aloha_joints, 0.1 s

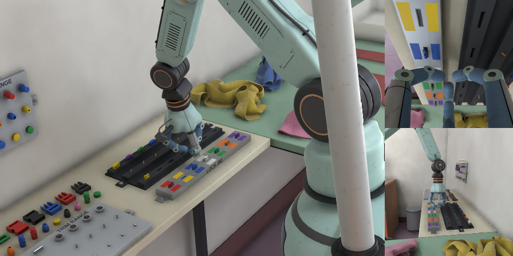R joints 27 38 110 -21 24 38, 380 -264 40, -6 -20 -98, 70 -70 11, 14, tips 0 -15 132, 13 8 133, -13 7 133. Torso joints 277. Base. Camera -176 1067 855, 34 -82 -46, -94 -34 -7
[0.467, 0.655, 1.927, -0.368, 0.423, 0.670, 0.10, 0.000, -0.015, 0.132, 0.013, 0.008, 0.133, -0.013, 0.007, 0.133, 0.277, 0.000, 0.000, 0.000]

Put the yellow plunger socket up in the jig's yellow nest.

[0.366, 0.662, 1.894, -0.376, 0.464, 0.765, 0.10, 0.000, -0.015, 0.132, 0.013, 0.007, 0.132, -0.013, 0.008, 0.133, 0.277, 0.000, 0.000, 0.000]
